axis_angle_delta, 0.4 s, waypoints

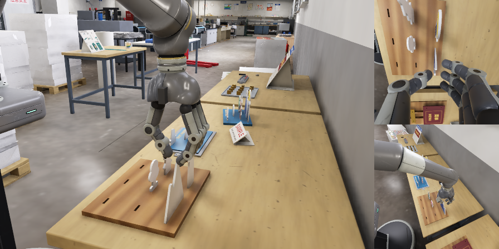R 658 27 163, 6 0 -100, 100 5 6, 19, tips 0 -22 176, 30 20 178, 0 20 178, -30 20 178. Camera 901 -547 439, -34 88 -33, 93 36 2

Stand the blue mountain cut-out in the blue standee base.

position: -0.2 0.0 -5.5; thumb: 0.0 0.0 0.0; index: 0.0 0.0 0.0; middle: 0.0 0.0 -0.1; ring: 0.0 0.0 0.0
